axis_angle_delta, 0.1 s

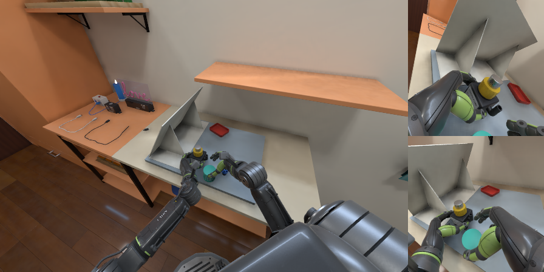R 409 -220 98, 39 52 -76, 80 -60 0, 78, tips 15 0 124, 24 93 125, 6 93 125, -10 40 63, -22 39 58. L 508 -186 56, 48 -77 -42, -85 -53 0, 60, tips 15 -11 125, 23 -87 125, 6 -86 125, -10 -43 56, -22 -42 51. Base. Head -25 42. Camera 97 -37 607, 67 -31 -67, -42 -91 0

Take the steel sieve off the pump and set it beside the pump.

right position: 3.0 -0.1 3.1; rotation: -0.10 0.05 -0.99 4.0; gripper: 7.6; thumb: 0.0 0.2 0.1; index: 0.0 0.0 0.0; middle: 0.0 -0.1 0.0; ring: 0.0 0.0 0.1; little: 0.0 0.0 0.2
left position: 0.0 0.0 0.0; rotation: -0.53 0.84 -0.05 0.2; gripper: 4.6; thumb: 0.5 -4.6 -1.4; index: -0.2 2.6 -0.4; middle: -0.1 2.5 -0.7; ring: 0.0 0.1 0.0; little: 0.0 0.0 0.0
base: 0.0 0.0 0.0
